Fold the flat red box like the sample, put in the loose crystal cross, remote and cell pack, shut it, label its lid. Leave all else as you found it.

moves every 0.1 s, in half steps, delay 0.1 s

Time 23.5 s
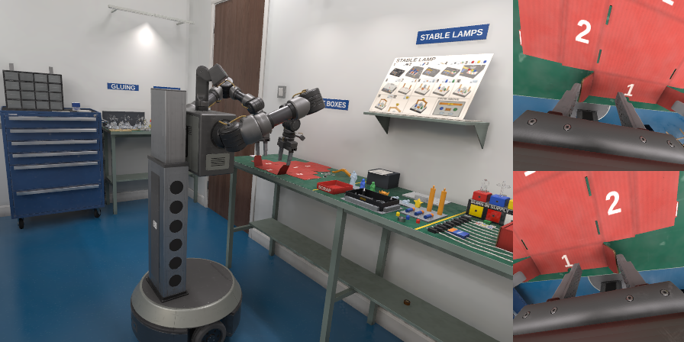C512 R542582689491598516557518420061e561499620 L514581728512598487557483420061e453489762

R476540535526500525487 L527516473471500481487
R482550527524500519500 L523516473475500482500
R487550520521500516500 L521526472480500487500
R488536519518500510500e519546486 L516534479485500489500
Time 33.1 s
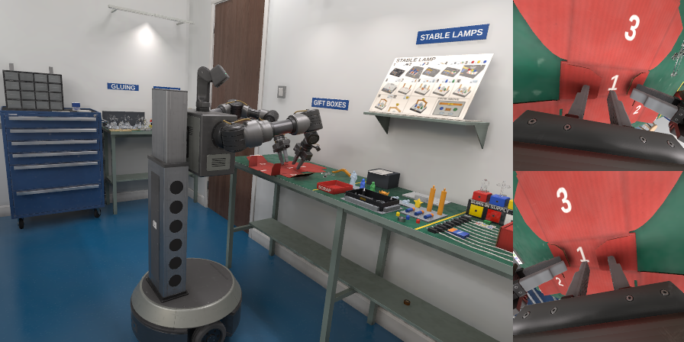C512 R563593720473589538551546428034e563521633 L550593738526588461551453428033e468519765

R500502500 L500502500
R502478496495500498500 L498480505505500502500
R507452490490500493507 L493452512510500507507
R518434473485500489500 L480436526515500511500
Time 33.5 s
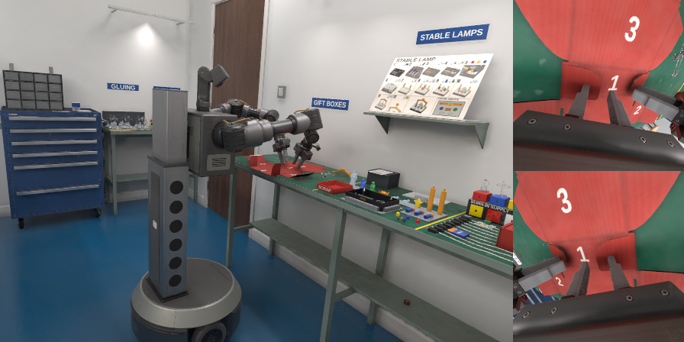C512 R564591719474590536552544427034e563520633 L550591739526590464552456427034e468519765

R524438460483502488528 L471440536517498512540
R514454467488510493500 L478460530510490511540
R497468481497522497500e504470471 L490480513502480510536
R470474485503540499500 L495488502497464512500
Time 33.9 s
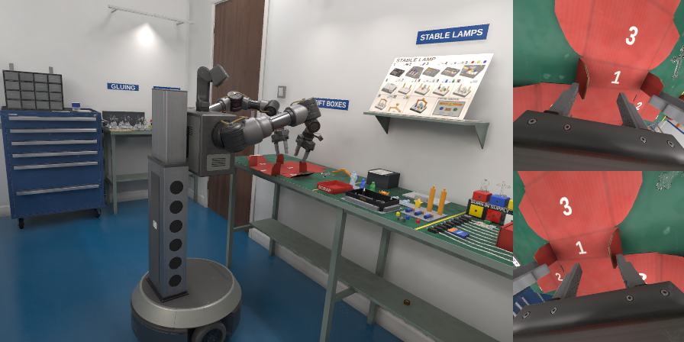C512 R567580713481594529551534421062e559509634 L545581745520594472558466426076e467508761

R443470480505556498500 L492482499495448515500
R421476472507566499500 L487478499495436517500
R408486471507570499500 L486478498494432519500
R402498470506572501500e496484494 L484486493492432518500
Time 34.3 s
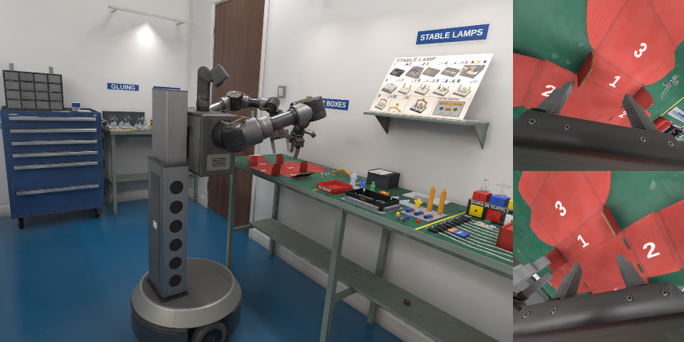C512 R557575709494593536523537410062e563506623 L544578745520595476581470449090e467507761

R400502469506572501500e479470523 L483492488491432520500e496492498
R401506468507572499500e458450547 L480498485491430520500e495486498
R400512463507572499500e433430569 L480498480494430519500e496482494
R405518458506574501500e407416584 L478500480494432519500e497488497
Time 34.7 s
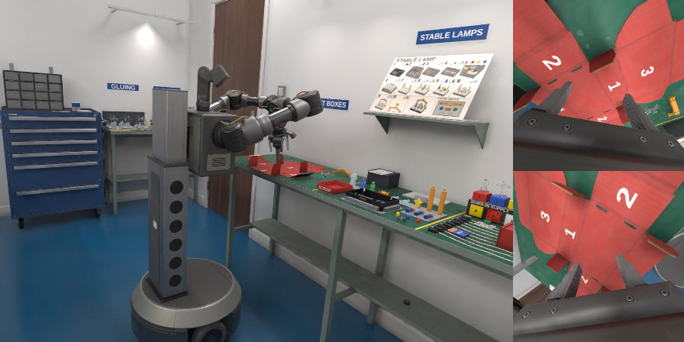C512 R535575702517590539472543414062e559500626 L540576742517596480599483502090e466505761

R410524456506572501500e383416593 L478502480494434519500e498488495
R421530461506566501500e374432593 L482510481492436518500e500494496
R438536471504556500500e393468584 L485518485494446515500
R466550483502540501500e436508570 L490536489495462511500
